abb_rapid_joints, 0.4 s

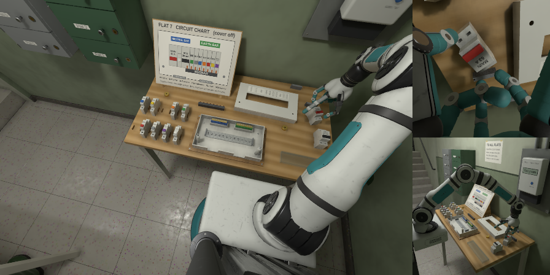R joints 23 40 85 6 59 -48, 611 -212 91, -4 11 -99, 93 38 0, 62, tips 0 -59 147, 111 -36 130, 17 23 147, -17 23 146, 20 7 93. Torso joints 685. Base. Camera 4 199 760, 43 10 -90, 23 -97 0
MoveAbsJ [23.2,40.3,85.4,5.7,59.1,-48.4], vmax, fine, tool0;
g_MoveTo 61.9;
Set_thumb [0.0,-59.3,146.6];
Set_index [111.0,-36.0,129.7];
Set_middle [17.0,23.3,146.8];
Set_ring [-16.8,23.3,146.5];
Set_little [19.7,6.6,93.4];
Set_torso [684.6];
Set_base [0.0,0.0,0.0];

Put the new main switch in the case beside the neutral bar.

MoveAbsJ [23.0,40.2,85.6,5.7,59.0,-48.2], vmax, fine, tool0;
g_MoveTo 61.6;
Set_thumb [0.0,-59.1,146.6];
Set_index [110.9,-35.8,129.8];
Set_middle [16.9,22.9,146.9];
Set_ring [-16.3,22.9,146.4];
Set_little [19.5,6.6,93.2];
Set_base [0.1,0.0,0.0];
